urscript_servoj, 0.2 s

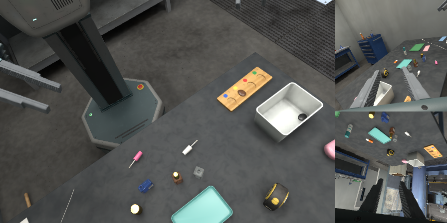R joints 56 34 -28 140 -121 87 31, 562 -74 389, 63 63 -45, -72 70 -2, 40. L joints -10 54 42 111 111 -66 129, 524 489 318, 73 -64 -24, -68 -71 -19, 55. Torso joints 721. Camera 920 53 724, -49 14 -86, 50 85 -14
servoj([0.9778, 0.5932, -0.4941, 2.4426, -2.1155, 1.5127, 0.5336]) # right
rq_move(175) # right
servoj([-0.1737, 0.9365, 0.7266, 1.9384, 1.9349, -1.1536, 2.2445]) # left
rq_move(146) # left
set_torso([0.721])

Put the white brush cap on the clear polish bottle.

servoj([0.9430, 0.5460, -0.5881, 2.2735, -2.0854, 1.4065, 0.2911]) # right
servoj([-0.1130, 0.9593, 0.5349, 1.9753, 1.8493, -1.0518, 2.2998]) # left
